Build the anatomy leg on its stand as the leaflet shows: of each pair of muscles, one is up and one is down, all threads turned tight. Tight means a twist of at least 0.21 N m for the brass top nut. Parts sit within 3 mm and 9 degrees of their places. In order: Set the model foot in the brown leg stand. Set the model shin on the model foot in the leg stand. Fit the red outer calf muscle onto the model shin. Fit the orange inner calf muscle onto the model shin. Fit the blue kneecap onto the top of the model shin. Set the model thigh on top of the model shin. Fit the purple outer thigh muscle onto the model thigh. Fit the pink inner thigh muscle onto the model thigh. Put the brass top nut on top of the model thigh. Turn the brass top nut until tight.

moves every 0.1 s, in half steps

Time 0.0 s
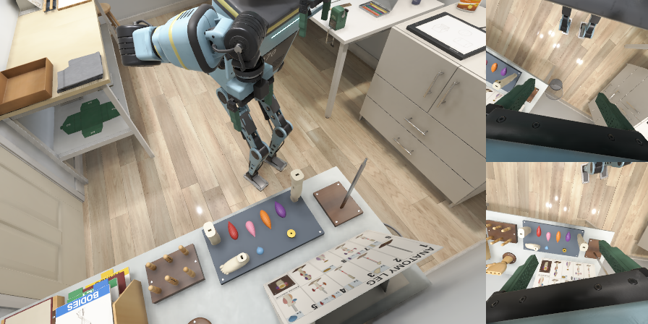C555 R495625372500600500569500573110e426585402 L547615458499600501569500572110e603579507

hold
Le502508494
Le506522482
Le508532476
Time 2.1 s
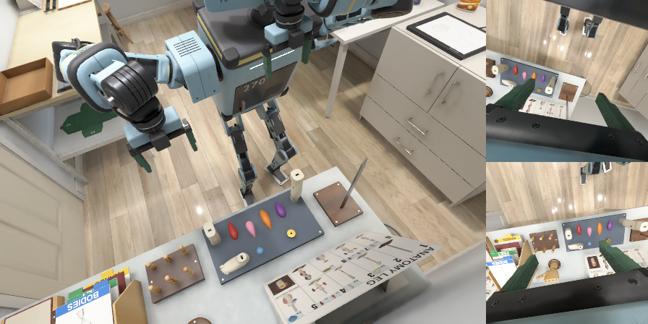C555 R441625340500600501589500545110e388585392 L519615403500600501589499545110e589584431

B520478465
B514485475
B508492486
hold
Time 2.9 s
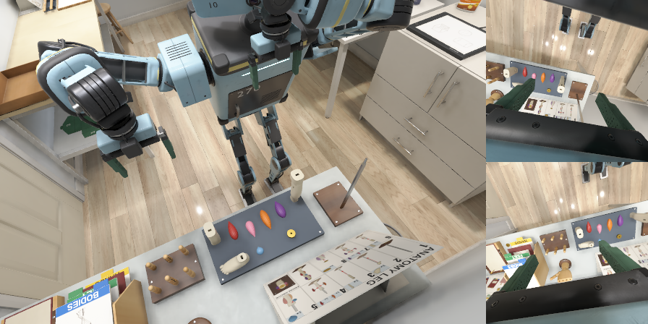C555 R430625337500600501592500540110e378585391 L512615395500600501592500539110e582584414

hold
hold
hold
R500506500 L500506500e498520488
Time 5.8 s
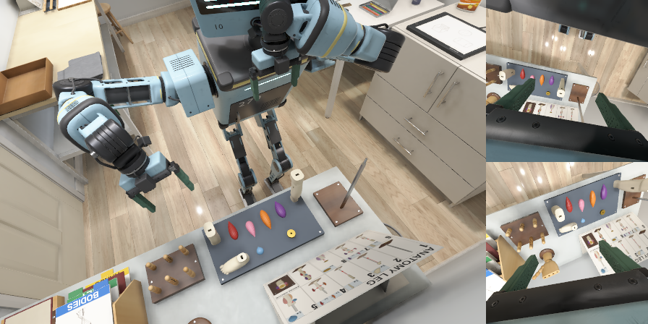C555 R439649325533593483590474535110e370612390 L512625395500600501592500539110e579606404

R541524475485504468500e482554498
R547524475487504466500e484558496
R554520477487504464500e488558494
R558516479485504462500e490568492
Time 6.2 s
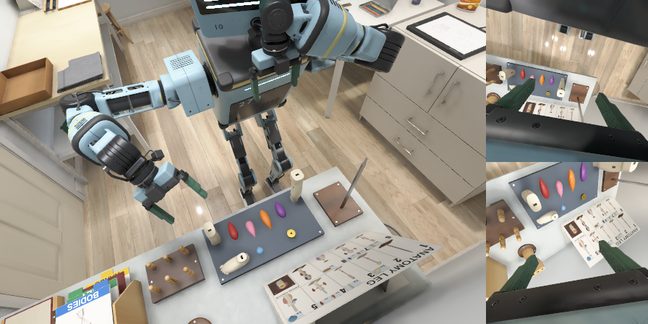C555 R451654319558577472580453537110e366623389 L512625395500600501592500539110e579606404

R562506481483502458500e492572492
R566500483483500456500e496570490
R570490483481500456500
R570482485479500456500e508574484
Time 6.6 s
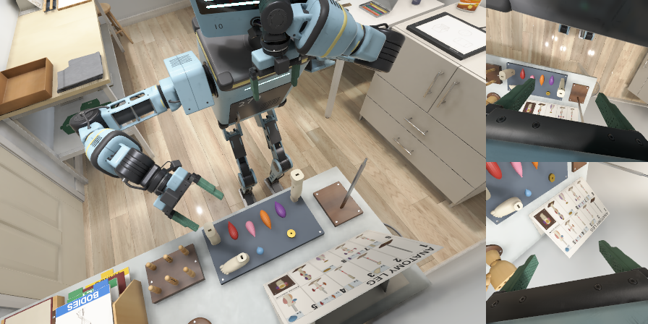C555 R466653316578550463562435544110e366639387 L512625395500600501592500539110e579606404

R568470485473500455500e512568484
R562458485465500457500e514562484
R556446485457500459500e522560478
R546432483445502465500e524554476
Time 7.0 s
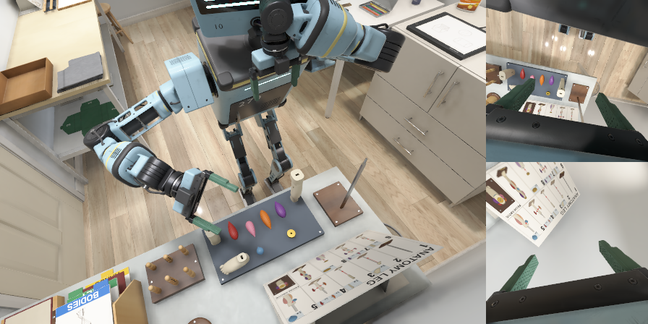C555 R479643313588511454541434563110e369653383 L512625395500600501592500539110e579606404

R538426487432504475500e524544476
R530426493426506483500e527534475
R522428498424508488500
R518434504422508494500
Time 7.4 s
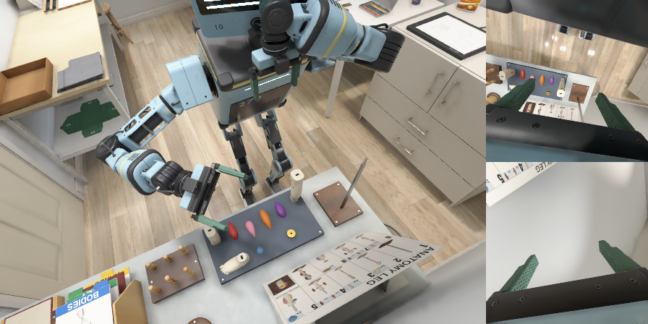C555 R485627312586474455538472588110e375662378 L512625395500600501592500539110e579606404

R518438512420508498500
R520442522420510502500
R525452535420508502500
R529460545420506504500
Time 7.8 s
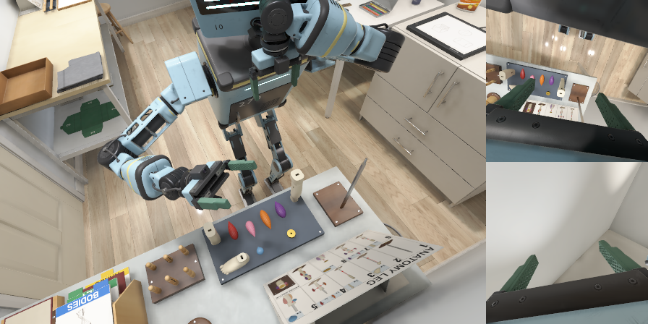C555 R490615318584452473544528585110e380661372 L512625395500600501592500539110e579606404

R531468553420506504500
R535480561418504504500
R539492567418500506500
R541504571420498508500
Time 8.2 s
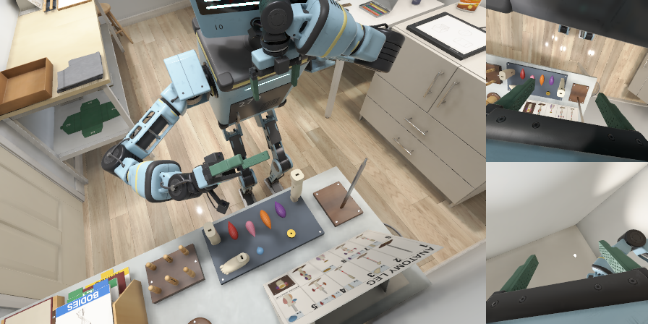C555 R498611331585448503543574552110e385661367 L512625395500600501592500539110e579606404

R539518571420496508500
R539532571420492510500
R537542567422490510500
R535554561424488512500
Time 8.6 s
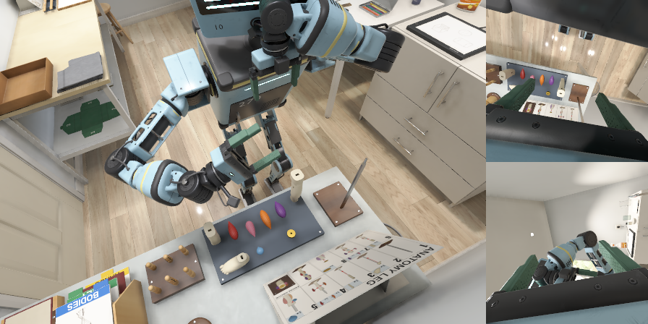C555 R506619347587466535536593502110e391659361 L512625395500600501592500539110e579606404

R531564553426488515500
R525570545428486515500
R517576536430484515500e522474480
R513582526432482517500e518470482
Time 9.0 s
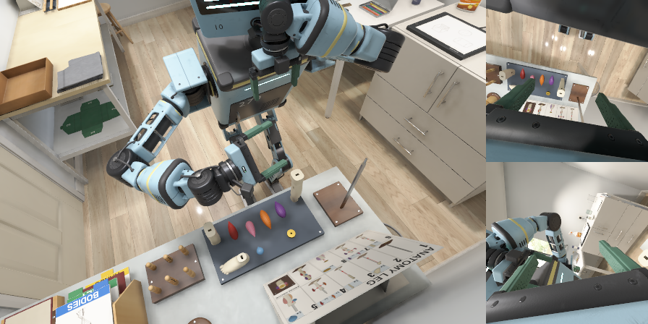C555 R511635356584499555529585456110e396655357 L512625395500600501592500539110e579606404

R508582514434482519500
R502582504438482521500
R494580494442482523500
R490576484444482523500e520472486
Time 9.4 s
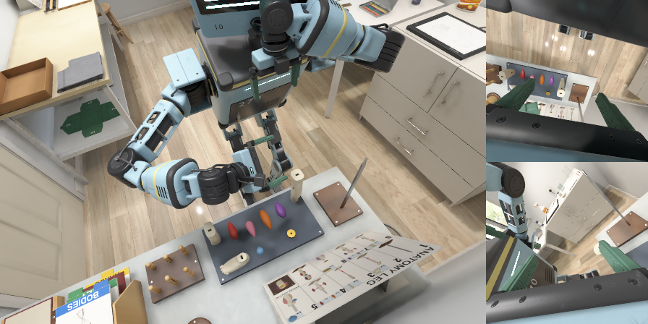C555 R511653356573538557527561425110e401650353 L512625395500600501592500539110e579606404

R486570476448482523500e520468486
R481562472449482525500
R477556466453484525500
R475548461458484523500
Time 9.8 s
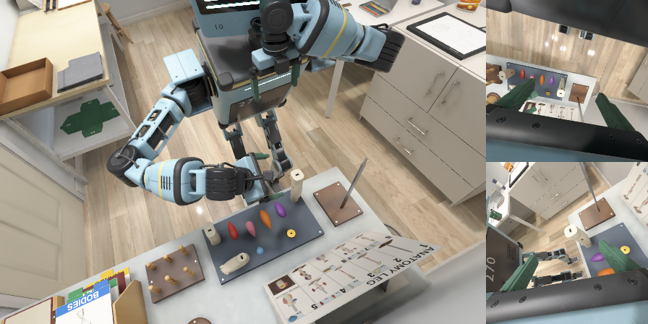C555 R507666349556569546530535411110e404645351 L512625395500600501592500539110e579606404

R475542459462486523500
R475534457464488523500e516474492
R473528459468488523500e512472494
R471522459470490521500
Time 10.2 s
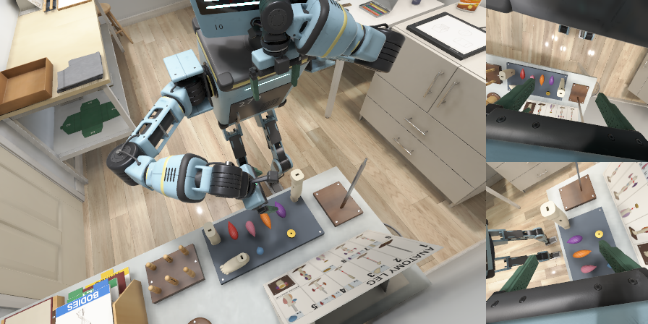C555 R501673340539587530534516407110e407640350 L512625395500600501592500539110e579606404

R473516461474492519500
R477512466478492518500
R479508468480494518500
R481506472482494516500
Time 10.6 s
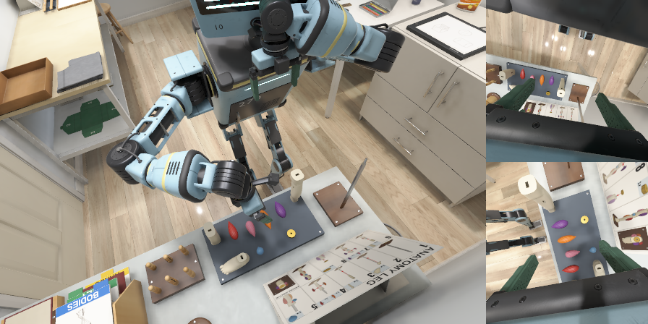C555 R496676332526595516538505408110e409637349 L512625395500600501592500539110e579606404

R484504476486496512500
R486502482490496510500
R488500486492498508500
R494500490494498504500
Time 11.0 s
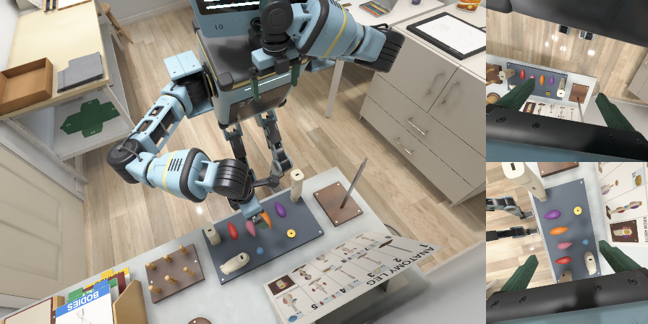C555 R493676329520598510540501408110e410635349 L512625395500600501592500539110e579606404

R498500496
hold
hold
R482530480504500492460 L508520492502486508460e530500511
R465558459508500482460 L514540482506472516460e558498523
